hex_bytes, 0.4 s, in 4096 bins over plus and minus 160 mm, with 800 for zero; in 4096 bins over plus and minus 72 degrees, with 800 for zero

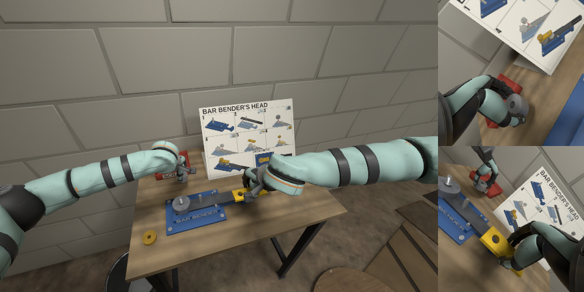R 96 422 320, 0 100 0, -26 0 96, 30, tips 13 19 105, 18 62 105, 4 62 105. L -140 477 437, 0 100 0, 0 0 -100, 35, tips 11 -13 105, 18 -61 106, 3 -60 106. Base. Camera 548, 0 61 79, 100 0 0

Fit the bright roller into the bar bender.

800800800800800800CE080080080080080080080080080091D97455D80580384CC3482471C7AC7F98897CD8068487E0800800800
